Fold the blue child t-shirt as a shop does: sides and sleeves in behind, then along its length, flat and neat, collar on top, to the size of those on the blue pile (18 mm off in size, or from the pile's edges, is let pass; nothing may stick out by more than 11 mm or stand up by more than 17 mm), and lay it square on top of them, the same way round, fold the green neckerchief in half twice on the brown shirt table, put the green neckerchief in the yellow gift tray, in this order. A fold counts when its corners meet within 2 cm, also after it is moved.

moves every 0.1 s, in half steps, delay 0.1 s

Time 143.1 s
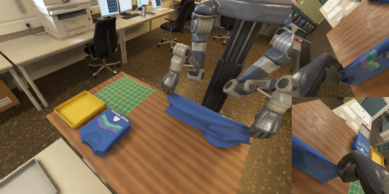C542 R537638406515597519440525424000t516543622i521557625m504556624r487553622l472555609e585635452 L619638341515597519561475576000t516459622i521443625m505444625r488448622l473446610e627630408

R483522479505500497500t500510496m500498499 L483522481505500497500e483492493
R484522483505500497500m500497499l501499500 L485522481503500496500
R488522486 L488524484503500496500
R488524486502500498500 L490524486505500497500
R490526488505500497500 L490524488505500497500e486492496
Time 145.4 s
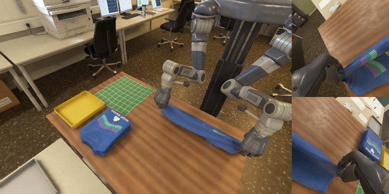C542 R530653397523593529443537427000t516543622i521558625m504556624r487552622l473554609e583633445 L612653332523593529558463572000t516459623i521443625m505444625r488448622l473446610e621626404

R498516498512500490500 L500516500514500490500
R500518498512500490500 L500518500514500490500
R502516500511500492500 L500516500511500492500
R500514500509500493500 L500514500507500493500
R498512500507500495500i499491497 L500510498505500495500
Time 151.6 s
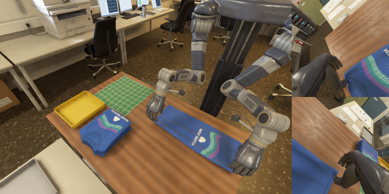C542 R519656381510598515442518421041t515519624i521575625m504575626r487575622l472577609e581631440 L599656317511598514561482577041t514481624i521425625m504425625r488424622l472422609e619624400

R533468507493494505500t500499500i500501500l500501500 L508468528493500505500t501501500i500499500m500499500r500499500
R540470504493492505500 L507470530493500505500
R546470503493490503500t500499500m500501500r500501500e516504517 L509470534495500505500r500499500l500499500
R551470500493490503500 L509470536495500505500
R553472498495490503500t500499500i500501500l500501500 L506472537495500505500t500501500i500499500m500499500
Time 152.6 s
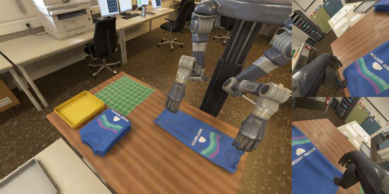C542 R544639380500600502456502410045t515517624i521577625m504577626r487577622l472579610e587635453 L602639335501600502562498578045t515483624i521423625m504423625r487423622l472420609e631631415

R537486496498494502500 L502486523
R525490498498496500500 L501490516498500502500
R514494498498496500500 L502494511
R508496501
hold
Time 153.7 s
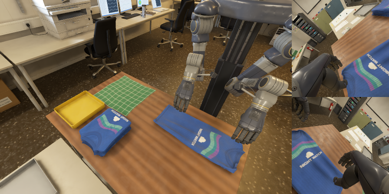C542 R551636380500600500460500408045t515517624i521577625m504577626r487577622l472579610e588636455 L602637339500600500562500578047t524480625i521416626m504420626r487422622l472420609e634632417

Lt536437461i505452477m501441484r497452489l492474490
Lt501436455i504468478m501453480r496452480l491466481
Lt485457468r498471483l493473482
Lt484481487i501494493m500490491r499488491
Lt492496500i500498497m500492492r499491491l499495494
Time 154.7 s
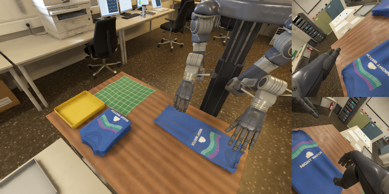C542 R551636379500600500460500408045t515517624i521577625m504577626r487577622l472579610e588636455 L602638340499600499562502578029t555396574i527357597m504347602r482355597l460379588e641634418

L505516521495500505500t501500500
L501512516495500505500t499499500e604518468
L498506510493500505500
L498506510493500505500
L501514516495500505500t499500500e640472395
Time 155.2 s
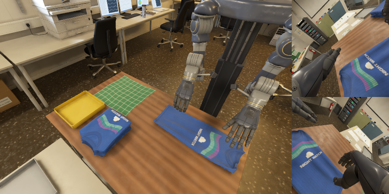C542 R551636380500600500460500408045t515517624i521577625m504577626r487577622l472579610e588636454 L601641344495600492562510578029t556396574i527357597m504347602r482355597l460379588e674637404

L504528527495500507500e623458428
L502536537491500509500t500499500e601456461
L502540541488498510500t499499500e584458481
L502542541486498512500t499499500e566464490
L500544538486500512500e551470496
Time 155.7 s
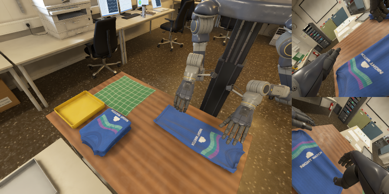C542 R551636380500600500460500408045t515517624i521577625m504577626r487577622l472579610e588636455 L601649351487598483561521577029t556396574i527357597m504347602r482355597l460379588e700626393

L498544536488502512500t498500500
L499544532488500512500t501501500
L500544528488500510500t501500500
L500544524489500508500
L499544518489500508500
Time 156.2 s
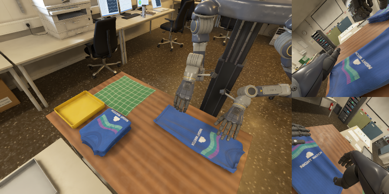C542 R551636379500600500460500408045t515517624i521577625m504577626r487577622l472579610e588636454 L601662359477593471558537573029t556396574i527357597m504347602r482355597l460379588e707622395

L500546512491500509500e502498502
L501550508491500509500e498502500
L501554508491500509500e494506501
L501552508491500509500
L499546506493500507500
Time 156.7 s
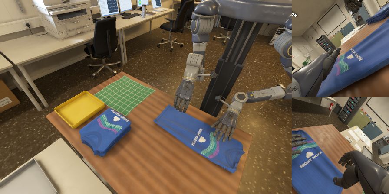C542 R551636379500600500460500408045t515517624i521577625m504577626r487577622l472579610e588636454 L601675362470588462555548569029t556396574i527357597m504347602r482355597l460379588e706623396

L499540504495500503500
L500530502498500502500
L502524502
L502520502
L500518502
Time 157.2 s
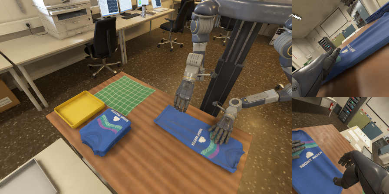C542 R551636379500600500460500408045t515517624i521577625m504577626r487577622l472579610e588636454 L600685362468586460553552567029t556396574i527357597m504347602r482355597l460379588e704625396

L500518500
L500516500
L502512502
L502510502
L500506502
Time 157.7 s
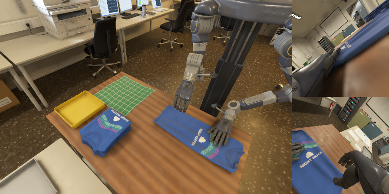C542 R551636379500600500460500408045t515517624i521577625m504577626r487577622l472579610e588636454 L600689362468586460553551567029t556396574i527357597m504347602r482355597l460379588e702626396

L500502502
hold
hold
L500500500t501501500
hold
Lt500501500
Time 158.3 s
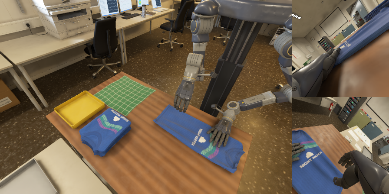C542 R551636379500600500460500408045t515517624i521577625m504577626r487577622l472579610e588636454 L600690362468586460553551567029t556396574i527357597m504347602r482355597l460379588e702626397

hold
hold
Lt499499501
hold
L502496502t500499500
L502492502
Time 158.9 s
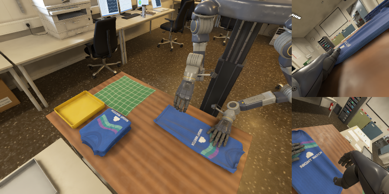C542 R551636379500600500460500408045t515517624i521577625m504577626r487577622l472579610e588636454 L600690362468586460553551567029t555396575i527357597m504347602r482355597l460379588e702626396

L500486502t501500500
L500480502t499500500
L500476502
L502472502t497499500
L502472502t501500500
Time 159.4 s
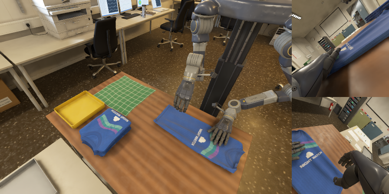C542 R551636379500600500460500408045t515517624i521577625m504577626r487577622l472579610e588636454 L600685362468586460553551567029t556396574i527357597m504347602r482355597l460379588e704625397

L500470502t500499500
L498466498500500498500t502501500e509492495
L499462494505500497500e509492495
L498454489507500495500e510494500
L499446484509500491500t499500500e508496501
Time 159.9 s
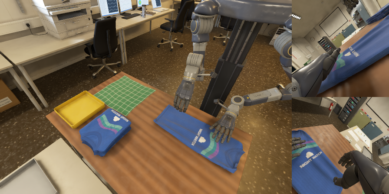C542 R551636379500600500460500408045t515517624i521577625m504577626r487577622l472579610e588636454 L600676361469587462554549568029t556396574i527357597m504347602r482355597l460379588e707623397

L498440477512500490500t499500500e502498498
L496438475514500488500e495502493
L496438475516500486500e485508490
L496438475516500486500e474516488
L496440475516500486500
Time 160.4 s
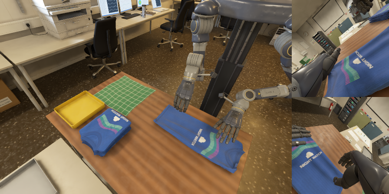C542 R551636379500600500460500408045t515517624i521577625m504577626r487577622l472579610e588636455 L600660354479594474558533574029t555396574i527357597m504347602r482355597l460379587e704624394

L496444477516500486500
L495450479514502488500
L497458483512502490500l500498497
L498470488507500493500e445526514
L499482492505500495500
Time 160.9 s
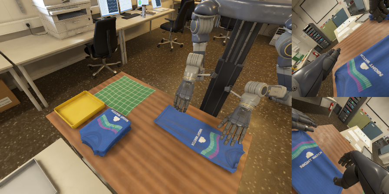C542 R551636379500600500460500408045t515517624i521577625m504577626r487577622l472579610e588636454 L599648349489598487561517577029t555396574i527357597m504347602r482355597l460379587e691632397

L501490496l500498498
hold
Ll499498497
hold
Ll499498497
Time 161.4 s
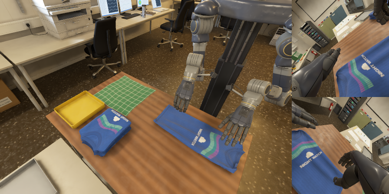C542 R551636379500600500460500408045t515517624i521577625m504577626r487577622l472579610e588636454 L599645348491599489562514577029t555396574i527357597m504347602r482355597l460378586e685634398

Lt509506503i499504505m500501502r500500501l500499498
Lt523530519i497514515m500511510r501505505
Lt516559537i496523520m500524518r503515514l503503504
Lt484583545i496530520m499536518r504521517l506507508
Lt445586532i497522513m499534512r504526515l509513512
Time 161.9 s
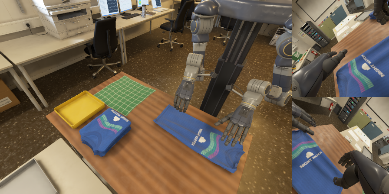C542 R551636379500600500460500408045t515517624i521577625m504577626r487577622l472579610e588636454 L599645347491599489562514577052t577437601i523375614m504365617r484365607l462380590e685634398

Lt445559513i498514507r502523511l508511509
Lt468531500m500510502r501516506
Lt489512497l502504503
Lt494504498l501503502
R500492502e502492498 L502492502e500492500
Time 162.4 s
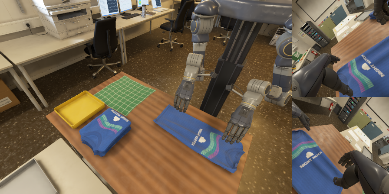C542 R551636379500600500460500408045t515517624i521577625m504577626r487577622l472579610e588636454 L599645347491599489562514577096t520511623i521394624m504394625r487393621l471394601e685634398

R500480502e502480498 L502480502e500480500
R502466502e502466500 L502466502e498468500
R502454502e501458494 L500454502l500501501e491464503
R502448502e502456490 L499446504e485464506
R500454502e501458494 L499452504l501500500e491462505
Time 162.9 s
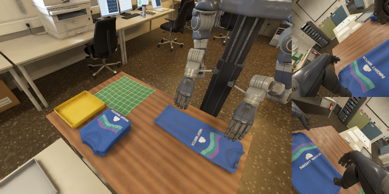C542 R551628379500600500460500408045t515517624i521577625m504577626r487577622l472579610e588627453 L599637347491599489562514577096t515512623i521394624m504394625r487393621l472395602e684626399

R500458502e500458500 L500460502e500460500
R502458502e500458500 L502460502l500499500e500460500
R502458502e500460500 L502458502e498460502
R502458502e500460498 L502458502e498460502
R500460502e500460500 L500460502e498460500
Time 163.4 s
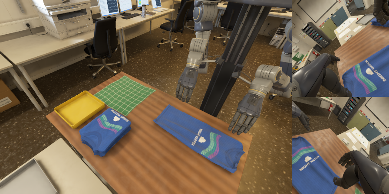C542 R551616379500600500460500408045t515517624i521577625m504577626r487577622l472579610e588616453 L599625348491599489562514577096t515512623i521394624m504394625r487393621l472396602e684615399

R500460502e500460500 L500460502e500460498
R500462502e500460502 L500462502e502460498
R502470502e499462508 L502468502e509456495
R502482502e498472512 L502482502e513464494
hold
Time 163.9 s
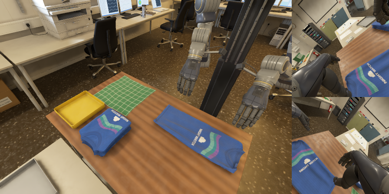C542 R551607379500600500460500408045t515517624i521577625m504577626r487577622l472579610e588606454 L599615347491599489562514577096t515512623i521394624m504394625r487393621l472395602e686604398

hold
hold
hold
hold
B500499501
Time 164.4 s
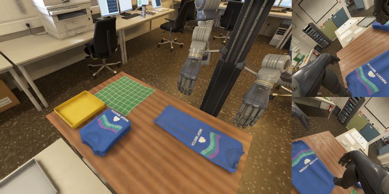C542 R551606379500600500460500408045t515517624i521577625m504577626r487577622l472579610e588606454 L599616347491599489562514577096t515512623i521394624m504394625r487393621l472395602e686604398

B499496506
B498490515
B497483526
B497476535
B496470543
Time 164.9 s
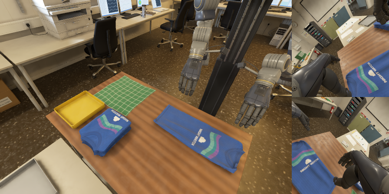C542 R553606378500600500466500406045t515517624i521577625m504577626r487577622l472579610e583606456 L602616349492599489557514581096t515512623i521394624m504394625r487393621l472395602e685604407

B495465551
B495461559
B495457566
B495453571
B495450574
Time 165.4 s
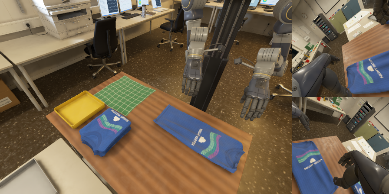C542 R555606377500600500487500401045t515517624i521577625m504577626r487577622l472579610e568606460 L610615360494599487538514591096t515512623i521394624m504394625r487393621l472395602e678604435

B495448577
B495447580
L498498502 B494447581
B494447580
B495448577
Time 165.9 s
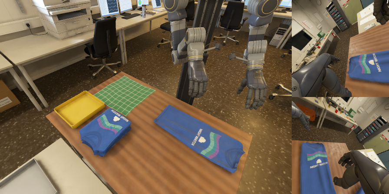C542 R559606376500600500517500401045t515517624i521577625m504577626r487577622l472579610e547606459 L617615376499599486509514599096t515512623i521394624m504394625r487393621l472395602e659604468

B495450575
B495453571
B495456565
B495460559
B495465552
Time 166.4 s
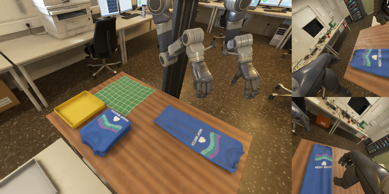C542 R563606376500600500543500409045t515517624i521577625m504577626r487577622l472579610e530606453 L619615391502599486483514597096t515512623i521394624m504394625r487393621l472395602e636604491

B496471544
B497477535
B497483527
B498489517
B499495507
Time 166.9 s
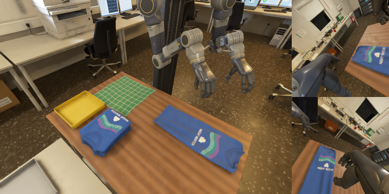C542 R565606376500600500555500416045t515517624i521577625m504577626r487577622l472579610e523606448 L618615399505599487469514594096t515512623i521394624m504394625r487393621l472395602e623604499

hold
hold
hold
hold
hold
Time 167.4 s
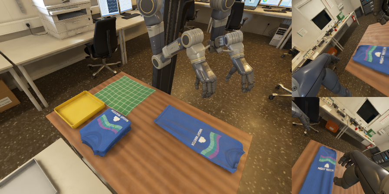C542 R566606377500600500555500417045t515517624i521577625m504577626r487577622l472579610e523606448 L619615400504599487469514594096t515512623i521394624m504394625r487393621l472395602e623604500

hold
hold
hold
hold
hold
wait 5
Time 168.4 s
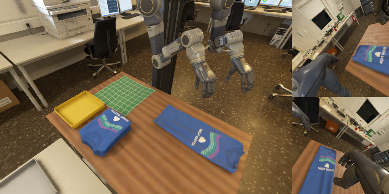C542 R566606377500600500555500417045t515517624i521577625m504577626r487577622l472579610e523606448 L618615400504599487469514594096t515512623i521394624m504394625r487393621l472395602e623604500

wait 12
R496504497500498500500t500499500m500501500r500501500l500501500 L494504499t500500501i500501501m500501500r500501500l500501501
R495510493500494500500i500501500 L488508496500498500500t500497501i500504501m500503500r500504500l500503502
R494520487500490500500 L479516493502496500500i500503501
R491530480500486500500t500499500m500501500r501501500l501501500 L469524489502496500500t500494501i500505501m500503500r500504500
R488538474498482498500 L462530484502494500500m500505500r500504500l500503502
R489546470498478498500t500499500i500501500m500501500r500502500l500501500 L456536481504492501500t500493502m500501500r500506500l501504502
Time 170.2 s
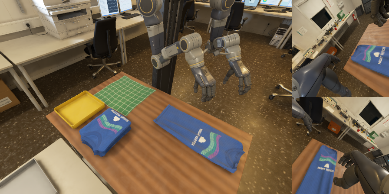C542 R564612373500600500563500422047t515516624i521578625m504578626r488578622l472581610e521606448 L614620397504599488466513593093t516507624i521400626m504397625r487398621l472398604e619605497

R487552466500476500500r500501500 L453542478504492501500t499495501i500502500m500503500r500503500l500502501
R486558463500474500500t500498500i500501500m500501500r500501500l500501500 L449546476504492501500t500495500i500508500m500509500r500505500l500505502
R488562464498472498500 L447550475504492503500t500498499i500504500m500511500r500506500l500503501
R488564464498472498500i500501500m500501500r500501500l500501500 L447552477504492503500t500495499i500506499m500507500r500509500l500505502
R488564464498474498500 L449554478504492503500m500505500r500506500l501507503
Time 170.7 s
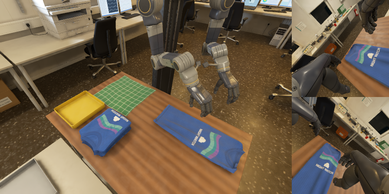C542 R561628363501600500580499440050t514514624i521579625m504579626r488579622l473582610e521606444 L601633390504600492458508591077t515500624i521407626m504409625r487407621l472405607e607608490

R490564464498474500500i500501500m500501500r500501500l500501500 L451554478504492503500t500495500i500507500m500505500r500505500l500509502
R489566470498476500500 L455554479504492501500t500494500i500506500m500505500r500505500
R492564474498480500500 L460554482504494501500t500494500i500506500m500505500r500505500l500505500
R493560481498482500500e514490474 L468552485502494502500t500495500i500505500m500505500r500505500e457496487
R496556485498484500500 L476550488502496502500t500495500m500504500
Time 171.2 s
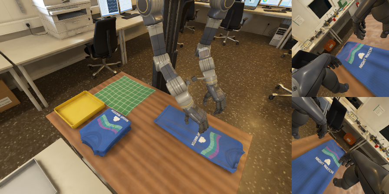C542 R559644354502600500590498457051t514514624i521580625m504580626r488580622l472583610e523604437 L589646385503600496453504588062t515492624i521416625m504415625r488415621l472415609e596608486

R500556490500488500500 L479550493502498500500t500495500i500503500m500501500r500502500l500501500
R499558494500492500500 L485552494502496500500t500497500m500502500r500501500
R501558496498494500500 L487552494t500496500i500503500r500501500
R500556498498494500500 L488552496t499500500i501500500m500501500
R498548498500494500500 L492546499t500501500
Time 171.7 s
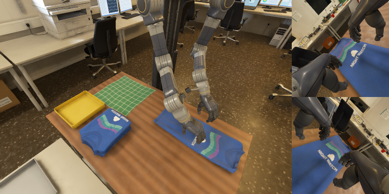C542 R559662351502600500595498468051t514514624i521580625m504580626r488580622l472583610e525602431 L583662381502600498450502586050t515485624i521421625m504419625r488419621l472417609e588607482

R500540500 L494538499500498502500i500499500
R502530500 L496530499
R500522502 L500522502500500500500
R500518502 L500518502
R500516502 L502516502
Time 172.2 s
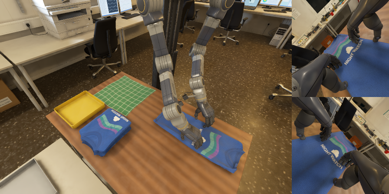C542 R559672350502600500595498470051t514514624i521580625m504580626r488580622l472583610e525601428 L582671381501600499449502586052t515487624i521420625m504419625r488419621l472417609e586606480

R500512502 L502514502
R500510502 L500512502
R500508502t501499500 L500508502
R500506502m500501500 L500506502
R500506502
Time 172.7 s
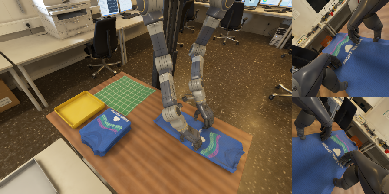C542 R559674350502600500595498470051t515514624i521580625m504580625r488580622l472583610e525601427 L582674381501600498449502586052t515487624i521420625m504420625r488419621l472417609e586606480

Ri499501500m499501500
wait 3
Rt500502500i500499500r500495500l500495500 Lt500497500i500501500r500506500l500506500
Rt501509499i500496500m500498500r500494500l500494500 Lt501491500i500505500m500502500
Rt501516498i500492499m500496499 Lt501484498i500508499m500504499
Rt501517497i500491499m500495499r500497500l500497500 Lt501482497i500509499m500505499r500502500l500502500
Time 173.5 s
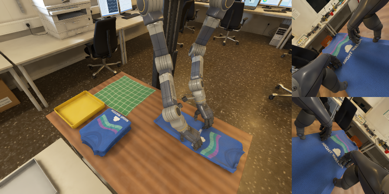C542 R559674350502600500595498470046t515518624i521578625m504579625r488576622l472578610e525601427 L582674381501600498449502586047t515483624i521421625m504420625r488424621l472422609e586606480

Rt501513498i500491499m500495500r500497500l500497500 L501506504t501485497i500509499m500506499r500504500l500503500
Rt500505500m500496501r500496500l500495500 Lt501493499m500505500r500505500l500505500
Rt500499501i500496500r500495500l500495500 Lt500501501i500504500r500505500l500505500
Rt499496501m500497500r500495500l500495500 Lt500504502m500502501r500504500l500505500
Rm500498500r500496500l500496500 Lr500504500
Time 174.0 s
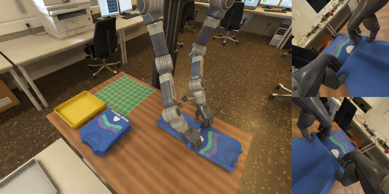C542 R559675350503600500595497470025t516531623i521570625m504572624r488570622l472572610e525601427 L582674381501600498449502586025t516469622i521429625m504428624r488430621l472428609e586606480

Rt499496501i500499500r500499500l500499500 Lt500504501i500501500r500501500l500501500
Rt500494502i500502501m500501501r500504500l500504500 Lt499507501i500499501m500499501r500497500l500497500
Rt500492501i500504501m500503501r500507500l500507500 Lt499509502i500497501m500498501r500494500l500494500
Rt500493501 Lt499509501
Rt500493500i500504500 Lt500508501i500497500r500497500
